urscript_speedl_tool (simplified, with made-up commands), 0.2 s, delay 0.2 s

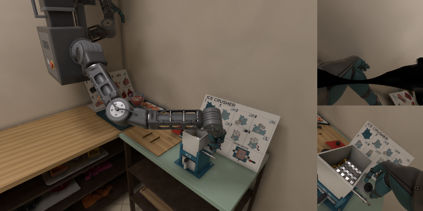R 251 531 691, 0 100 0, 61 0 79, 6, tips -1 32 125, 31 62 125, 7 44 70, -10 41 62. L -339 7 1668, 0 100 0, -77 0 -63, 96, tips 15 12 123, 21 -106 124, 4 -106 125, -13 -107 122. Base. Camera 1551, 0 42 91, 100 0 0

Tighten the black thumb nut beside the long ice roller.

right: speedl(in_tool([0.000, 0.000, 0.000, 0.00, 0.00, 0.00]), a=5)
right: rq_move(255)
right: set_thumb([0.015, -0.007, 0.005])
right: set_index([0.000, 0.000, 0.000])
right: set_middle([0.000, 0.000, 0.000])
right: set_ring([0.000, 0.000, 0.000])
left: speedl(in_tool([0.000, 0.000, 0.000, 0.00, 0.00, 0.00]), a=5)
left: rq_move(0)
left: set_thumb([0.000, 0.000, 0.000])
left: set_index([0.000, 0.000, 0.000])
left: set_middle([0.000, 0.000, 0.000])
left: set_ring([0.000, 0.000, 0.000])
set_base([0.000, 0.000, 0.00])
